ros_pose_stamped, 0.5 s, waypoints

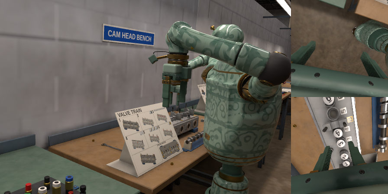R 211 -460 227, 0 0 -100, -71 70 0, 42. L 426 365 387, 0 0 -100, -64 -77 0, 110. Base. Camera 642 1192 534, -14 -98 -16, -99 13 6
right_pose: {position: {x: 0.2112, y: -0.4598, z: 0.2274}, orientation: {x: 0.387, y: -0.922, z: 0.001, w: 0.000}}
right_gripper: {position: 0.0418}
left_pose: {position: {x: 0.4257, y: 0.3651, z: 0.3872}, orientation: {x: 0.940, y: -0.342, z: 0.000, w: 0.002}}
left_gripper: {position: 0.1100}
base: {forward: 0.0000, left: 0.0000, turn_left: 0.000}

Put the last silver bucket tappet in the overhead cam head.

right_pose: {position: {x: 0.2100, y: -0.4608, z: 0.2271}, orientation: {x: 0.385, y: -0.923, z: 0.006, w: -0.001}}
left_pose: {position: {x: 0.4244, y: 0.3636, z: 0.3884}, orientation: {x: 0.940, y: -0.342, z: 0.000, w: 0.001}}
base: {forward: -0.0478, left: -0.0507, turn_left: -0.101}
